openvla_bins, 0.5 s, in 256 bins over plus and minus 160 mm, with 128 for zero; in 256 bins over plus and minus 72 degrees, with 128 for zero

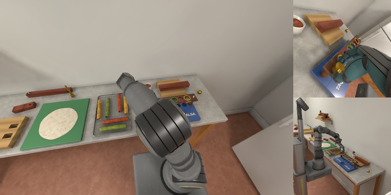R 9 21 659, 0 64 77, 95 -23 20, 33, tips 13 17 104, 18 62 106, 4 62 106. Base. Head -10 50. Camera 630, 0 -64 -77

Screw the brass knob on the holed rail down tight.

128 128 128 127 62 51 105 128 128 128 128 128 128 128 128 128 128 128 128 128 128
